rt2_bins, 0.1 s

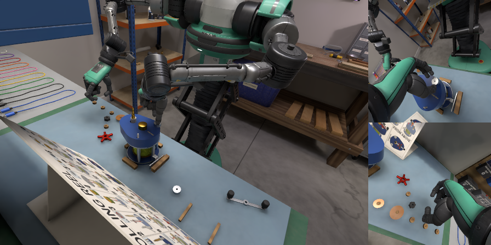R 483 -234 113, 0 0 -100, 100 -1 0, 18, tips 17 24 106, 17 70 108, 7 43 74, -10 41 66, -21 39 59. L 483 54 172, -2 -2 -100, 71 70 -3, 26, tips 15 -26 124, 24 -67 125, 6 -67 125, -10 -41 64, -22 -40 56. Base. Camera 857 358 525, -70 -38 -60, -56 82 12

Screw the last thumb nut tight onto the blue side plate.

0 128 128 128 128 128 128 207 128 128 128 128 128 128 128 128 128 128 128 128 128 128 128 132 135 128 128 128 145 172 128 128 128 128 128 128 128 128 128 128 128 128 128 128 128 128 128 128
